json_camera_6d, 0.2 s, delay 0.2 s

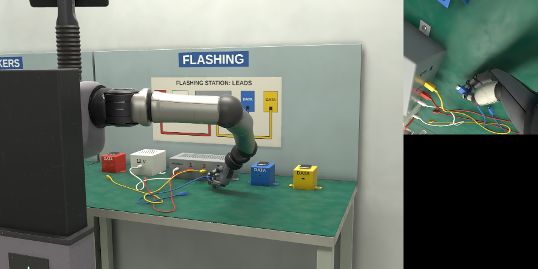R 30 150 1718, -78 7 63, 10 99 2, 2, tips 12 33 104, 20 47 105, 6 48 106, -8 32 49. Base. Camera 452, -2 -99 -15
{"arm": {"position": [0.030, 0.150, 1.718], "rotation": [0.623, -0.081, 0.778, 0.104, 0.994, 0.020], "gripper": 0.002, "thumb": [0.012, 0.033, 0.104], "index": [0.020, 0.047, 0.105], "middle": [0.006, 0.048, 0.106], "ring": [-0.008, 0.032, 0.049]}, "base": [0.000, 0.000, 0.000]}

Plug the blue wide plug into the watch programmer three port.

{"arm": {"position": [0.045, 0.146, 1.751], "rotation": [0.584, -0.051, 0.810, 0.102, 0.995, -0.012], "gripper": 0.000, "thumb": [0.019, 0.073, 0.076], "index": [0.015, 0.026, 0.094], "middle": [0.003, 0.026, 0.092], "ring": [-0.008, 0.032, 0.049]}, "base": [0.000, 0.000, 0.000]}
